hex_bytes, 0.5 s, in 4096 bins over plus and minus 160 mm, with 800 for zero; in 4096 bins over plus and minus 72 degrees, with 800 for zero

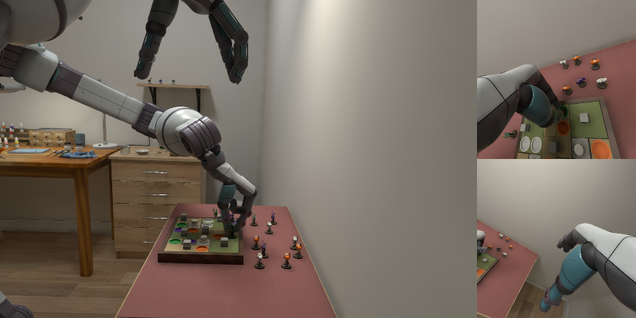R -77 -33 530, 0 100 0, 100 0 1, 119, tips 21 -14 152, 30 130 154, 6 130 155. L -2 343 838, -11 99 -8, -92 -13 -38, 0, tips 22 -43 153, 24 -69 155, 9 -54 87. Base. Camera 1181, 1 19 98, 100 -3 0

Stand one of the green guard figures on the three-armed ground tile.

80080080080080080000080080080080080080080080080080E81A8058497E37FDFF38018397FF7F97CE807800800800800800800
